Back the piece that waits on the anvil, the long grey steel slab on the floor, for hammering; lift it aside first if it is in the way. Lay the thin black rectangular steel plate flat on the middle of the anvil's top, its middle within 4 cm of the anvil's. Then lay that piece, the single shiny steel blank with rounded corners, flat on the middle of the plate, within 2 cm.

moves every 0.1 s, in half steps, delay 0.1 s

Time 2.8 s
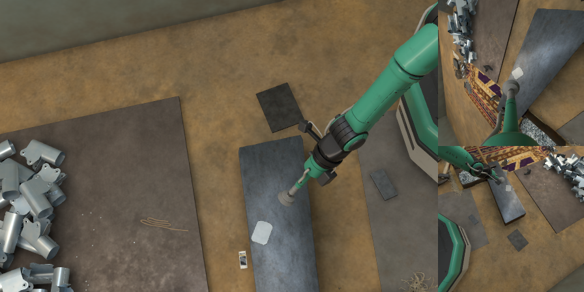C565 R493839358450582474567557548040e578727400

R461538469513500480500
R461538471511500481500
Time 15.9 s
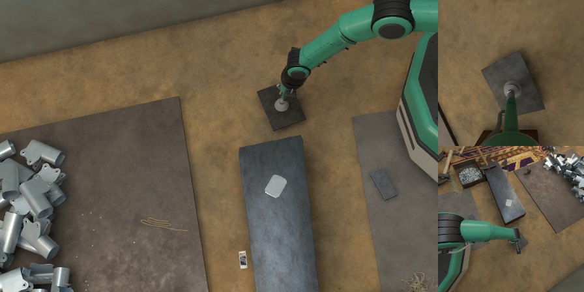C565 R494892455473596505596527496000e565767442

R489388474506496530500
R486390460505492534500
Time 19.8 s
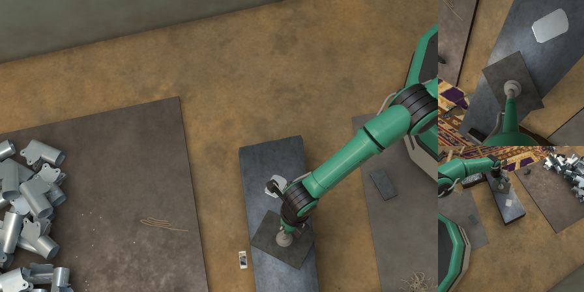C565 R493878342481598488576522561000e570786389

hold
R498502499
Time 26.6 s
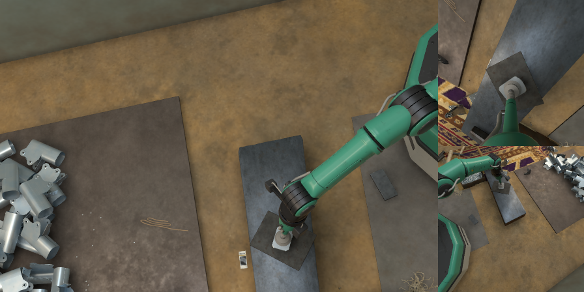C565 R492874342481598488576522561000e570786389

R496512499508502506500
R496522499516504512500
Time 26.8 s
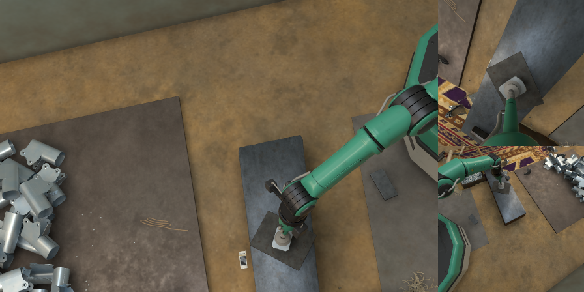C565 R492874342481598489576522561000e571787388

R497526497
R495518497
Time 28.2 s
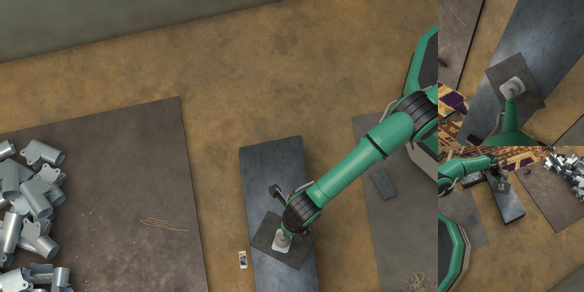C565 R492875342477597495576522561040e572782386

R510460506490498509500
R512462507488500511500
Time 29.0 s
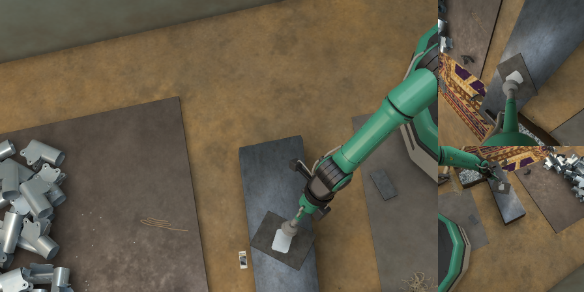C565 R499856346457587474567550556040e583746396

R532456510491500513500
R524468506496500507500
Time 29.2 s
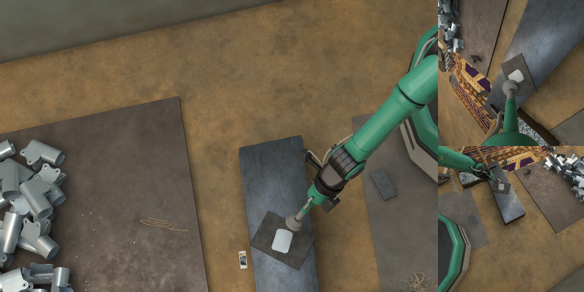C565 R503850348451582470563557553040e587741399

R515484500499500502500
hold
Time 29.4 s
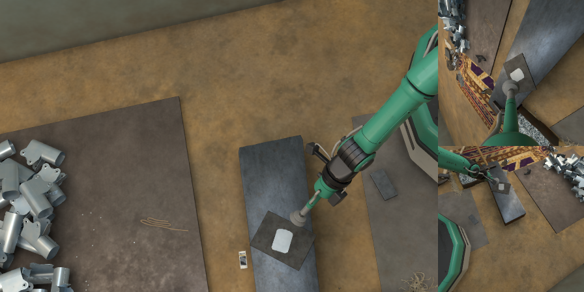C565 R504848349450581469562559553040e589739400

hold
hold
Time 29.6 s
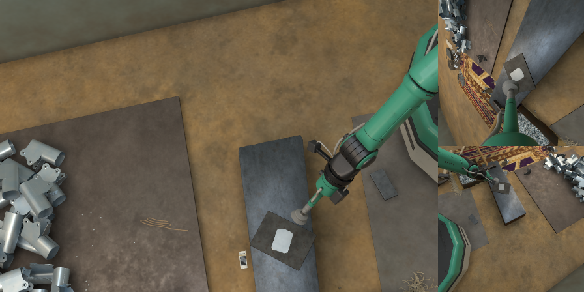C565 R505847349450581469562559553040e589738400

hold
R503502495
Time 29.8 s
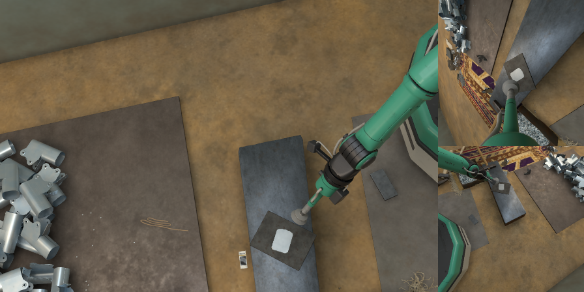C565 R504847349450581469562558553040e589738400

hold
hold
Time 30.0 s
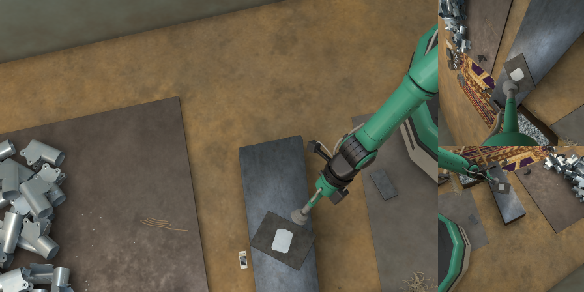C565 R504847349450581469562558552040e589739400

hold
hold
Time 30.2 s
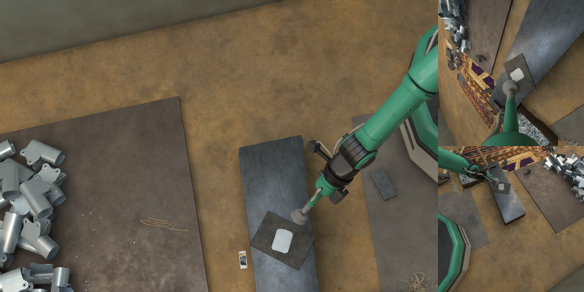C565 R504847349450581469562558552040e589739400

hold
hold
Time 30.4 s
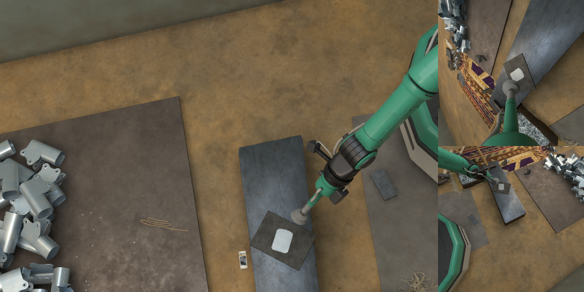C565 R504847349450581469562558553040e589739400

hold
hold
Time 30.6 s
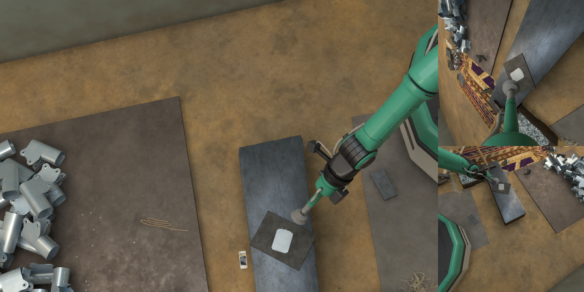C565 R504847349450581469562558553040e589739400

hold
hold
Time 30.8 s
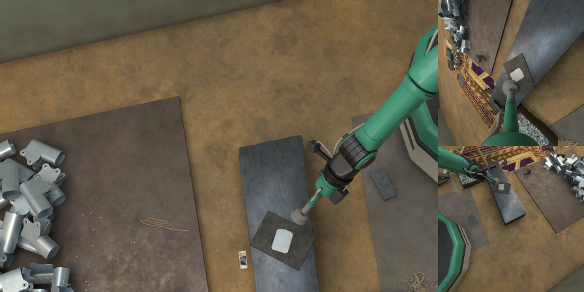C565 R504847349450581469562558553040e589739400

done
